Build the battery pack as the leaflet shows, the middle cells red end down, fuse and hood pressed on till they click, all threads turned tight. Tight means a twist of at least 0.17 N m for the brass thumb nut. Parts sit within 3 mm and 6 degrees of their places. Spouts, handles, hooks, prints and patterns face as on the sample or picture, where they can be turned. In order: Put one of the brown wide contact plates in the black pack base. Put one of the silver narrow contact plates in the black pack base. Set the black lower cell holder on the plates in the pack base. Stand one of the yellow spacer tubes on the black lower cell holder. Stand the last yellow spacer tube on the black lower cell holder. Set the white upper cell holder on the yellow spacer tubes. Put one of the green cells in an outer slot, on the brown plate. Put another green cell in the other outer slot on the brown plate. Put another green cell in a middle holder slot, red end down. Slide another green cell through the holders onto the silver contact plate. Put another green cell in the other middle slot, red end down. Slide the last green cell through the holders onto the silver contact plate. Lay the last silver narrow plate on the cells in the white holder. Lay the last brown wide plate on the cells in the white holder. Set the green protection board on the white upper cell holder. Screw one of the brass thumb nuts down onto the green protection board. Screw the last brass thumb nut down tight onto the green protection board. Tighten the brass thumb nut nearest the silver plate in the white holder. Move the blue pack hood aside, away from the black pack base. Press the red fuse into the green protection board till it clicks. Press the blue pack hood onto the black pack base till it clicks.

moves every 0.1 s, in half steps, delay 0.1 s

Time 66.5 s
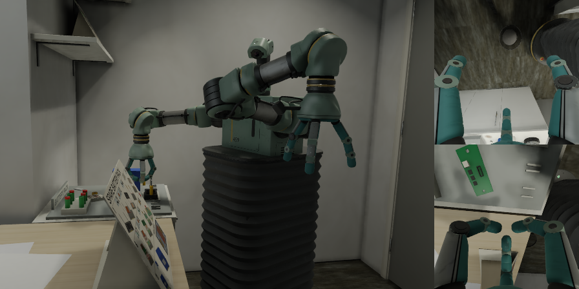C508 R428584588500600500598500478020t500482632i516509633m485509632e417530657 L552535445500600500441500581142t500582647i571459647m429459647e502502485

hold
hold
hold
hold
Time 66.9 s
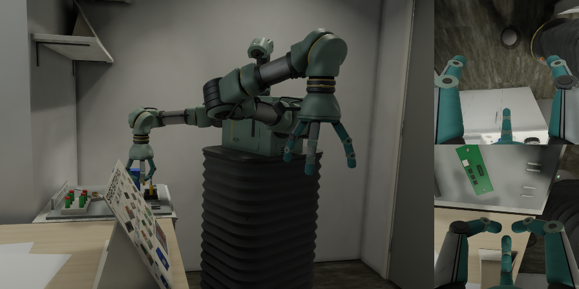C508 R428584588500600500598500478020t500482632i516509633m485509632e417530657 L552535445500600500441500581142t500582647i571459647m429459647e502502485

hold
R497498528t500498500i502501500m498502500
R493498560
R484498605t500498500
R477500638
